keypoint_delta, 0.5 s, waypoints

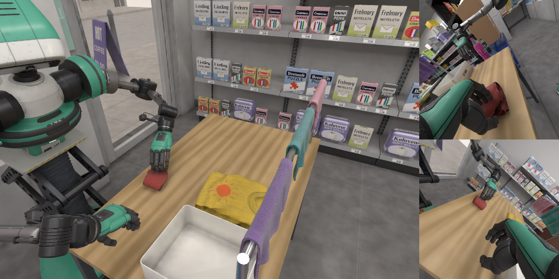R -250 569 420, 7 98 16, 38 -17 91, 35, tips 15 22 124, 21 72 125, 4 72 125, -13 72 121, -27 75 110. L -212 623 769, -4 98 -20, 14 20 97, 37, tips 15 -21 124, 21 -73 126, 4 -73 125, -13 -74 122, -28 -75 110. Base. Camera 666, -1 55 84, 100 2 0

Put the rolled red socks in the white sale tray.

R500500500502499504498501496t500500500i500500500m500499500r500499500l500500500 L499465480508496545502513526t500505500i500494500m500495500r500496500l500494500 B500500500
